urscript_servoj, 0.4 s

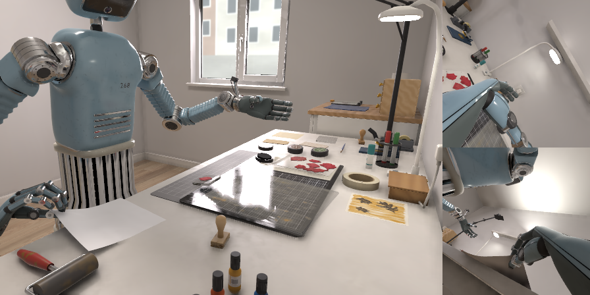R joints -30 31 8 80 -14 88 46, 240 -293 33, 69 59 -41, 31 28 91, 8, tips 19 80 126, 24 93 123, 6 118 127, -11 118 122, -27 121 106. L joints -4 40 23 117 83 -29 68, 528 323 258, 42 -90 14, -90 -40 15, 108, tips 16 -23 126, 25 -155 127, 7 -155 127, -11 -156 122, -28 -156 103. Torso joints 339. Camera 898 -661 371, -48 84 -26, 87 50 2
servoj([-0.5210, 0.5385, 0.1347, 1.3921, -0.2448, 1.5434, 0.7950]) # right
rq_move(235) # right
set_thumb([0.019, 0.080, 0.126]) # right
set_index([0.024, 0.093, 0.123]) # right
set_middle([0.006, 0.118, 0.127]) # right
set_ring([-0.011, 0.118, 0.122]) # right
set_little([-0.027, 0.121, 0.106]) # right
servoj([-0.0783, 0.6958, 0.3949, 2.0411, 1.4437, -0.5090, 1.1907]) # left
rq_move(0) # left
set_thumb([0.016, -0.023, 0.126]) # left
set_index([0.025, -0.155, 0.127]) # left
set_middle([0.007, -0.155, 0.127]) # left
set_ring([-0.011, -0.156, 0.122]) # left
set_little([-0.028, -0.156, 0.103]) # left
set_torso([0.339])

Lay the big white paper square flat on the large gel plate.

servoj([-0.6409, 0.7187, 0.2175, 1.7765, -0.2359, 1.2542, 0.9802]) # right
rq_move(255) # right
set_thumb([0.020, 0.086, 0.124]) # right
set_index([0.023, 0.087, 0.121]) # right
set_middle([0.006, 0.117, 0.127]) # right
servoj([-0.0781, 0.6959, 0.3945, 2.0405, 1.4443, -0.5090, 1.1895]) # left
